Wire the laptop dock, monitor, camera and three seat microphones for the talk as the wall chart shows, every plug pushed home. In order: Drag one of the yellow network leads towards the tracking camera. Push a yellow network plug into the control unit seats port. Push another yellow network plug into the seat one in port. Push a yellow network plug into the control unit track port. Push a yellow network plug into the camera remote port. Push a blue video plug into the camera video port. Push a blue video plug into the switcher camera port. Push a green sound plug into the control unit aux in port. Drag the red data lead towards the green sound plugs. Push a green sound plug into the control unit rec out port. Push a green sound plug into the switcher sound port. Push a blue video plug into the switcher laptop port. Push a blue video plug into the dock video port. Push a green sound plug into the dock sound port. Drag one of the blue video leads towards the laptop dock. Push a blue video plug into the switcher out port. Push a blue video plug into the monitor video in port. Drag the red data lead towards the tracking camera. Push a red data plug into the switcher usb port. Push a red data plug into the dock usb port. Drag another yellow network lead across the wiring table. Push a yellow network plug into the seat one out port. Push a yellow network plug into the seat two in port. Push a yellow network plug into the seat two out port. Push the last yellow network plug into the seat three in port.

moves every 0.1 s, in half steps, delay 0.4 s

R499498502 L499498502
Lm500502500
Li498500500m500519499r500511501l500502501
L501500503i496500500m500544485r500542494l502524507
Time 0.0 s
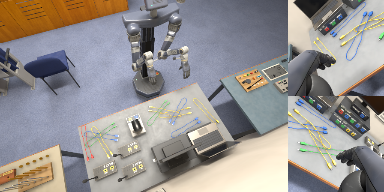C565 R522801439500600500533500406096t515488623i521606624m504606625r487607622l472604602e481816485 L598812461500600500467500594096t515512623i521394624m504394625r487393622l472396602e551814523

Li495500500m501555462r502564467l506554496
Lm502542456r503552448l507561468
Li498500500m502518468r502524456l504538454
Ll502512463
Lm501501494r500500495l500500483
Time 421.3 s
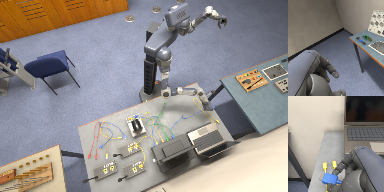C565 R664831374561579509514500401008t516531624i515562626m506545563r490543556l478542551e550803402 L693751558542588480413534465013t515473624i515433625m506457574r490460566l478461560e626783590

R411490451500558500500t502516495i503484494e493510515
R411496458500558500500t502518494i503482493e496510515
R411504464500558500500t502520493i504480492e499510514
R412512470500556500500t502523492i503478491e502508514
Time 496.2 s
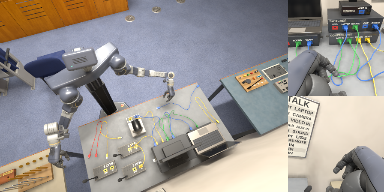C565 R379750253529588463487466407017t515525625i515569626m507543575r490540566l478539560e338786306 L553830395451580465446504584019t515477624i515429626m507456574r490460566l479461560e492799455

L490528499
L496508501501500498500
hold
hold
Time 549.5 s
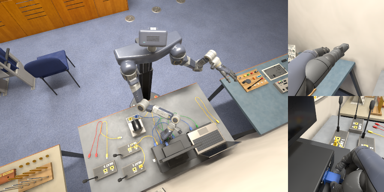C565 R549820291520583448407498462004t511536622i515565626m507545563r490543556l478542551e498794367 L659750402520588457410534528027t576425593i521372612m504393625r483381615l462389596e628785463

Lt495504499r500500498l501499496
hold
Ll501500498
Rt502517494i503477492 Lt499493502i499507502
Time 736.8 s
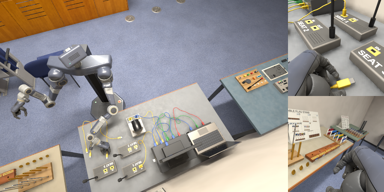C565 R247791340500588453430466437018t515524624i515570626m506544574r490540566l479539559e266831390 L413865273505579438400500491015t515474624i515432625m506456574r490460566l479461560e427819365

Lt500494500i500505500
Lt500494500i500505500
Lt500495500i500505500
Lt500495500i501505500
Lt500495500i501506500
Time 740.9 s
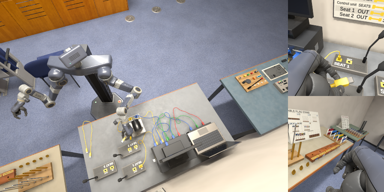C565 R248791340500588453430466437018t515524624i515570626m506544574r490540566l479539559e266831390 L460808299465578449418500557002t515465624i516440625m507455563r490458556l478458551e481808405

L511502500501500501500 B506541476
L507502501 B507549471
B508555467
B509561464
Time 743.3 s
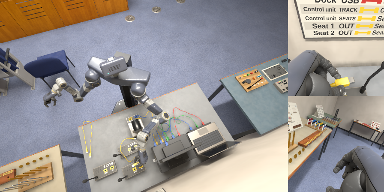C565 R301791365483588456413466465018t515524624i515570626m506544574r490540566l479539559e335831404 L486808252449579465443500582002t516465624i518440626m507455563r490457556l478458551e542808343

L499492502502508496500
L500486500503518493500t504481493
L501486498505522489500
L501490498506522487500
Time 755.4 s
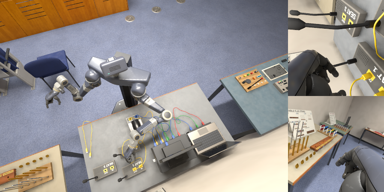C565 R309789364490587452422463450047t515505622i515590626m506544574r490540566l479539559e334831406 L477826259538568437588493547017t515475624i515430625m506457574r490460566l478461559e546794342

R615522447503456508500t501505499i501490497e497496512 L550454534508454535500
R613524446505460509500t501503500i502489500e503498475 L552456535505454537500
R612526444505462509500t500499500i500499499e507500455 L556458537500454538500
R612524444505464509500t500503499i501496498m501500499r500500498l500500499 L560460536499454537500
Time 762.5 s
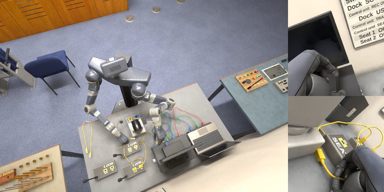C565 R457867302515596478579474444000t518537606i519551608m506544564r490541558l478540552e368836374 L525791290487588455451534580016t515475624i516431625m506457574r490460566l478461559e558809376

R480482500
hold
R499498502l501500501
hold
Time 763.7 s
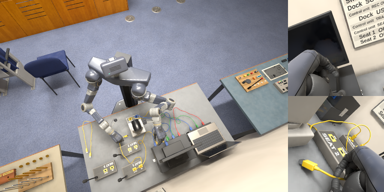C565 R444859305515596478578474443000t517537606i519551608m506545564r489543557l478541552e360836379 L525791290487588455451534580016t515475624i516431625m506457574r490460566l478461559e558809376

R446532508t501504498
R453532501
R464526501m500500501r500500501l501500501
R479514502
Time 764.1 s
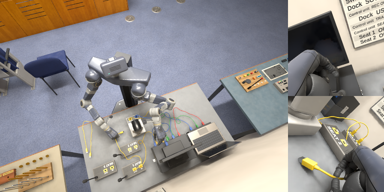C565 R431862313515596477578474444000t517537606i519551608m506545564r489543557l478541552e352841394 L525791290487588455451534580016t515475624i516431625m506457574r490460566l478461559e558809376

hold
hold
hold
hold
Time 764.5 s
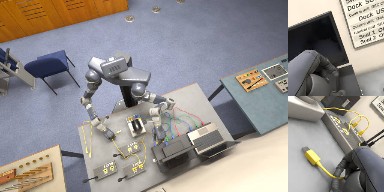C565 R423867313515596478578474444000t518537606i519551608m506545564r490543557l478541552e351843399 L525791290487588455451534580016t515475624i516431625m506457574r490460566l478461559e558809376

Rt500502499i500498498m500500501r500499501
Rt500496500i499507500m500499505r500500502l501499503
Rt499490502i498515500m500499504r500498506l500499503
Rt500488501i498517500m500499507r500499504l501498506
Rm500500505l500499504
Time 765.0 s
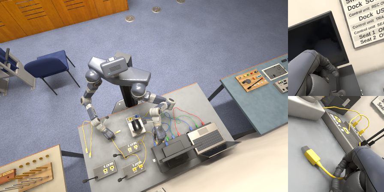C565 R423868313515596478579475444000t518537606i519551608m506545564r490543558l479541552e351843399 L525791290487588455451534580016t515475624i516431625m506457574r490460566l478461559e558809376

Rt500496499m500500505r500500502l500499504
Rr500500502
Rr500500502
Rr500500502
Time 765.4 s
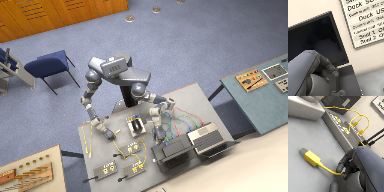C565 R423868313515596478579475444013t517527607i517567608m506543571r490541563l479539557e351843399 L525791290487588455451534580016t515475624i516431625m506457574r490460566l478461559e558809376

hold
Rr500499501
hold
R498484504
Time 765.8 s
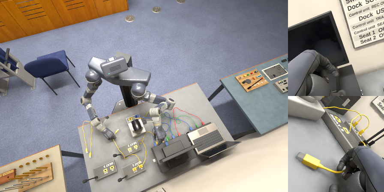C565 R423868313515596478579475443017t517525606i517570608m506543574r490541565l478539560e351843399 L525791290487588455451534580016t515475624i516431625m506457574r490460566l478461559e558809376

R495458506
R493440510e480478482
R492432512
R493434510
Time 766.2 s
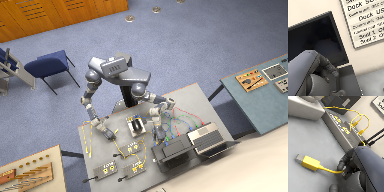C565 R423867313515596478579475443017t517525606i517570608m506543574r490540566l478539560e351843399 L525791290487588455451534580016t515475624i516431625m506457574r490460566l478461559e558809376

R496442509
R497462507
R497484505
hold
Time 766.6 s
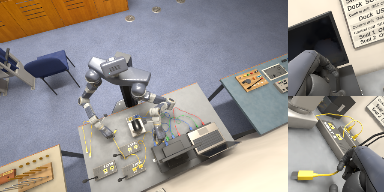C565 R422855315515596478578475443017t517525606i517570608m506543574r490540566l478539560e348839396 L525791290487588455451534580016t515475624i516431625m506457574r490460566l478461559e558809376

hold
hold
Rt500499502i499501503
Rt501493509i498509511
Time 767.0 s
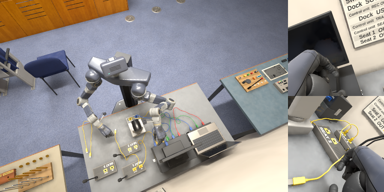C565 R421848315515596478579475443017t517525606i517570608m506543574r490540566l478539560e346836393 L525791290487588455451534580016t515475624i516431625m506457574r490460566l478461559e558809376

R499498502t502480517i498523517
Rt501470515i499530512
Rt498471507i500524504
Rt497483501i501513499
Rt497492499
hold
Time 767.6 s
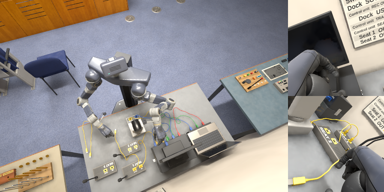C565 R421848315515596478579475444038t519512620i514587623m506543574r490540566l478539560e346836393 L525791290487588455451534580016t515475624i516431625m506457574r490460566l478461559e558809377

Rt499501500i500499500
R499488502t500509501i500491501
R499468502t500517501i500488501
R499448502t500515501i500488501
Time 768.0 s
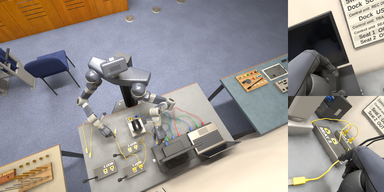C565 R421848315515596478579475443071t516489623i515606624m506543574r490540566l478539560e346836393 L525791290487588455451534580016t515475624i516431625m506457574r490460566l478461559e558809377

R499436502t500512500i500488500
R499440502t500513500i500488500
R498452504t500514500i500489500e489470475
R498470504t500512500i500489500e491478485
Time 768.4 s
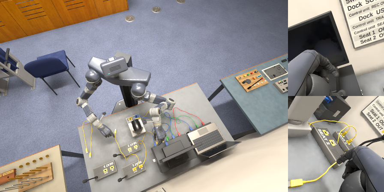C565 R421844315515596478578475443053t515500624i515594625m506543574r490540566l478539560e345835392 L525791290487588455451534580016t515475624i516431625m506457574r490460566l478461559e558809377

Rt500510500i500488500
Rt500501500i500495500
Rt500503499i500495499m500500499r500500499l501500499
Rt500501500i500496500m499500500r500501500l501500500
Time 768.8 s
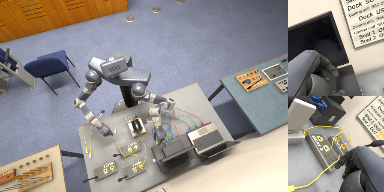C565 R421832315515596478579475444031t515516624i515580626m506543574r490540566l478539560e343829385 L525791290487588455451534580016t515475624i516431625m506457574r490460566l478461559e558809377

Rt500503500r500500501
Rt500503500m500500501r500500501
R498500504t500505499i500495499m501500500r500500499l500500499
Rt500511498i501489497m500500497r500500497l500500498
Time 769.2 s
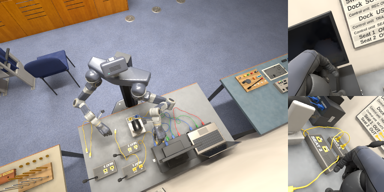C565 R421832315515596478579475444021t515522624i515571625m506543574r490540566l479539559e342828385 L525791290487588455451534580016t515475624i516431625m506457574r490460566l478461559e558809377

Rt500502500i500497499m500501500r500500499l500501500
Rt499498501i499504501m500500501r500500501l500500501
Rt500495501m500500502
B500499501
B502496510
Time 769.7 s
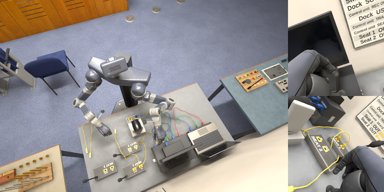C565 R421832315515596478578475443011t515528623i516564625m507543573r490540565l479539559e342828385 L525791290487588455451534580016t515475624i516431625m506457574r490460566l478461559e558809377

B504492526
B507487543
B510483556
B512480564
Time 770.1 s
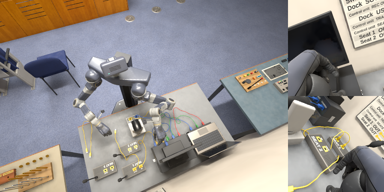C565 R421832315515596478579475444015t515526624i515568625m506543574r490540566l479539560e342828385 L525791290487588455451534580016t515475624i516431625m506457574r490460566l478461559e558809377

B512480566
B511481563
B509483556
B507487545
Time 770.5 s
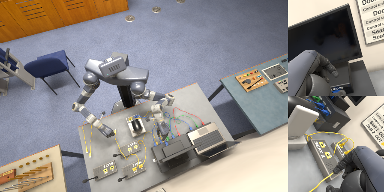C565 R429832312518596480585475453015t515526624i515568625m506543574r490540566l479539560e342828372 L534791300493588453442534574016t515475624i516431625m506457574r490460566l478461559e557809389

B505492529
B502497512
hold
hold
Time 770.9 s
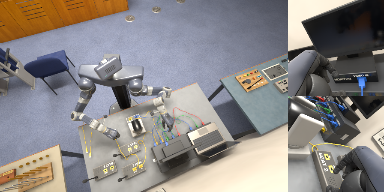C565 R441832309521596483592475470015t515526624i515568626m506543574r490540566l479539560e345828351 L547791316502588453429534561016t515475624i516431625m506457574r490460566l478461559e552809408

hold
hold
hold
R489494500507494501500
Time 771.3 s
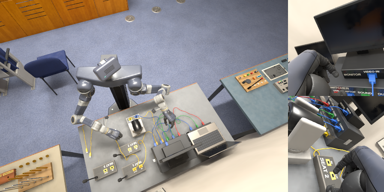C565 R445832308522596485593475475015t515526624i515568626m506543574r490540566l479539560e346828346 L550791321504588453426534558016t515475624i516431625m506457574r490460566l478461559e551809414

R480492500514488503500
R475500497520486503500
R470514498527484504500
R467526498534482506500
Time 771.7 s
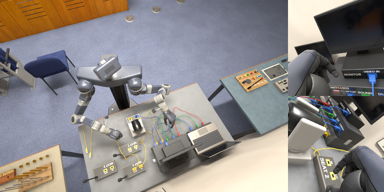C565 R445832308522596484593475475015t515526624i515568626m506543574r490540566l479539560e346828346 L550791321504588453426534558016t515475624i516431625m506457574r490460566l478461559e551809414

R467534501541480507500
R466546503548478509500
R466556503549476510500
R470564507549478513500
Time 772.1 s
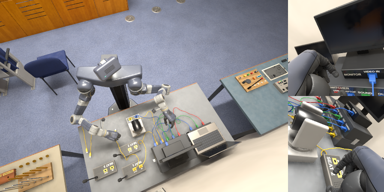C565 R440833308520598501596480481015t515526624i515568626m506543574r490540566l479539560e345825344 L550791321504588453426534558016t515475624i516431625m506457574r490460566l478461559e551809414

R476568513547480513500
R483562514535486510500e528498486
R490550516521492507500
R493526510510496504500
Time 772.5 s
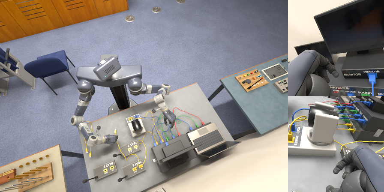C565 R432842310511592537599491492015t515526624i515568626m506543574r490540566l479539560e349824341 L550791321504588453426534558016t515475624i516431625m506457574r490460566l478461559e551809414

R497508506
hold
hold
hold
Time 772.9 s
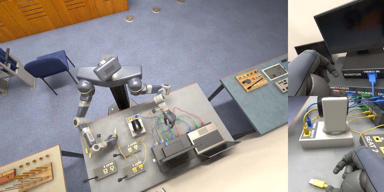C565 R428855313499579561600499502015t515526624i515568626m506543574r490540566l479539560e355824338 L550791321504588453426534558016t515475624i516431625m506457574r490460566l478461559e551809414

hold
R499498501
R500498500
hold
hold
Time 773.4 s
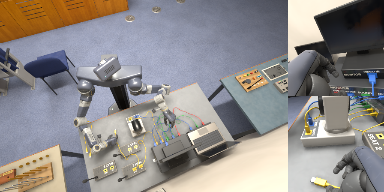C565 R428856314498578562600500503015t515526624i515568626m506543574r490540566l479539560e356824338 L550791321504588453426534558016t515475624i516431625m506457574r490460566l478461559e551809414

hold
R498518518
R498536533
R497538534
R497530528497502500500
R497526523
